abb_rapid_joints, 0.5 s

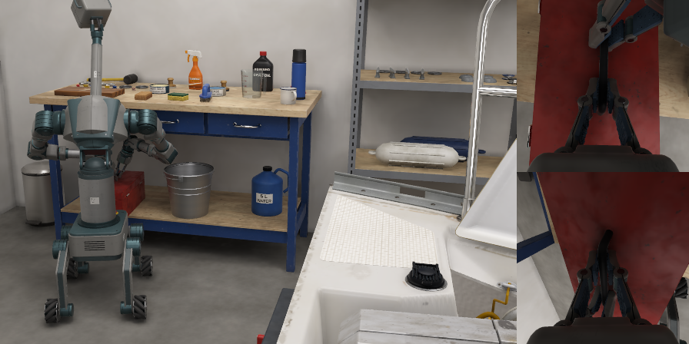R joints 75 17 -54 80 -124 77 58, 638 -20 193, 10 37 -92, -21 -90 -39, 11. L joints 84 25 -91 109 -164 72 82, 565 -4 193, 59 -20 -78, -22 -97 8, 11. Torso joints 33. Base. Camera -2764 -465 1209, 95 -10 -29, -10 -99 1
T_ROB_R: MoveAbsJ [75.2,17.4,-54.0,79.5,-124.1,77.0,57.9], vmax, fine, tool0;
T_ROB_R: g_MoveTo 11.0;
T_ROB_L: MoveAbsJ [83.6,25.2,-91.3,108.6,-164.1,71.7,81.8], vmax, fine, tool0;
T_ROB_L: g_MoveTo 10.9;
Set_torso [33.0];
Set_base [0.0,0.0,0.0];

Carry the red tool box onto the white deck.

T_ROB_R: MoveAbsJ [76.2,17.9,-53.6,81.8,-123.6,79.0,59.5], vmax, fine, tool0;
T_ROB_R: g_MoveTo 0.0;
T_ROB_L: MoveAbsJ [84.4,25.8,-90.4,111.0,-163.1,73.3,81.2], vmax, fine, tool0;
T_ROB_L: g_MoveTo 0.2;
Set_base [-0.3,0.0,0.0];
